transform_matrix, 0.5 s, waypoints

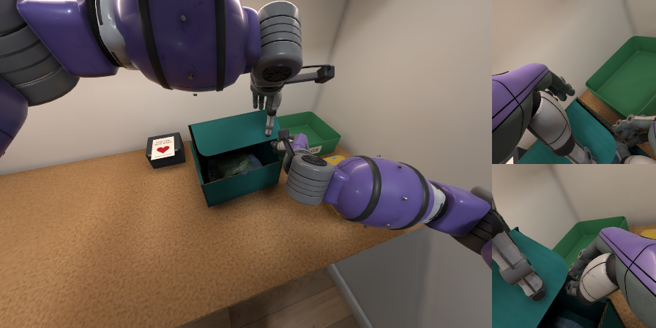R 569 -87 157, 70 51 -50, 59 -81 0, 0, tips 15 42 123, 20 56 125, 4 55 124, -13 51 122. L 582 -55 235, 13 0 -99, -99 0 -13, 96, tips 15 9 123, 21 -101 126, 4 -102 125, -13 -102 122. Base. Head 0 46. Camera 186 0 465, 70 0 -72, 0 -100 0
right matrix: 0.404 0.593 0.697 0.569 0.300 -0.805 0.512 -0.087 0.864 0.002 -0.503 0.157; gripper: 0.000; thumb: 0.015 0.042 0.123; index: 0.020 0.056 0.125; middle: 0.004 0.055 0.124; ring: -0.013 0.051 0.122
left matrix: 0.004 -0.991 0.131 0.582 -1.000 -0.004 -0.002 -0.055 0.003 -0.131 -0.991 0.235; gripper: 0.096; thumb: 0.015 0.009 0.123; index: 0.021 -0.101 0.126; middle: 0.004 -0.102 0.125; ring: -0.013 -0.102 0.122
base: 0.000 0.000 0.000
head: 0.000 0.801

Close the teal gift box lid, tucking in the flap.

right matrix: 0.404 0.596 0.694 0.568 0.301 -0.803 0.514 -0.087 0.864 0.001 -0.504 0.157; thumb: 0.018 0.062 0.114; index: 0.020 0.041 0.119; middle: 0.004 0.050 0.122
left matrix: 0.048 -0.989 0.140 0.588 -0.999 -0.047 0.004 -0.050 0.003 -0.140 -0.990 0.228; gripper: 0.079; thumb: 0.015 0.004 0.125; index: 0.022 -0.099 0.126; middle: 0.004 -0.100 0.125; ring: -0.012 -0.100 0.122
head: 0.000 0.804
